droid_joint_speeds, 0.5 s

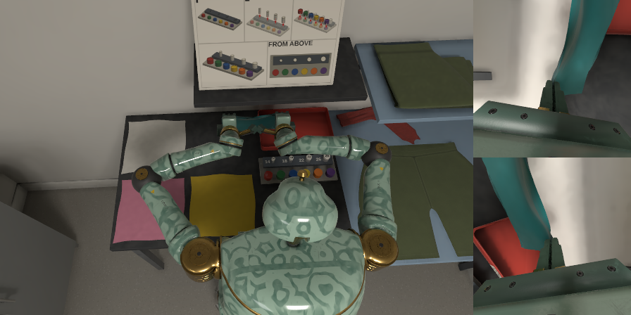R joints 105 22 -88 107 61 -105 29, 661 -46 174, 87 0 -49, 49 0 87, 2. L joints 101 39 -82 115 59 -96 17, 661 141 173, 86 -1 -51, -51 0 -86, 2. Torso joints 172. Base. Camera -40 157 1197, 46 -3 -89, -6 -100 0

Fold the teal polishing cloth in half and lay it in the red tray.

[0.00, 0.22, 0.03, 0.08, -0.05, 0.15, -0.16, 1.00, 0.02, -0.25, 0.00, -0.18, 0.03, -0.10, 0.06, 1.00, 0.000, 0.000, 0.000, 0.000]
